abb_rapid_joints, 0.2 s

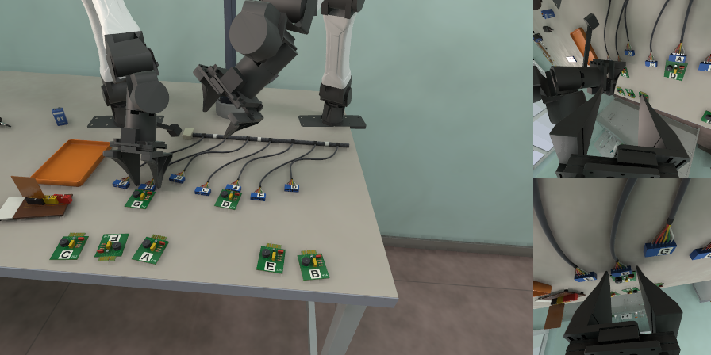R joints 28 1 131 24 109 36, 354 -180 16, 51 -11 -86, 21 98 1, 45. L joints 35 20 80 51 56 7, 352 -23 162, 1 -68 -73, 60 59 -54, 62. Camera 901 11 463, -77 9 -63, 8 100 4
T_ROB_R: MoveAbsJ [28.1,0.5,131.0,23.5,109.4,36.3], vmax, fine, tool0;
T_ROB_R: g_MoveTo 45.0;
T_ROB_L: MoveAbsJ [34.7,19.7,80.4,51.3,56.2,7.3], vmax, fine, tool0;
T_ROB_L: g_MoveTo 62.0;

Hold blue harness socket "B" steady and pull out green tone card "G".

T_ROB_R: MoveAbsJ [28.1,0.9,131.2,23.0,109.3,35.9], vmax, fine, tool0;
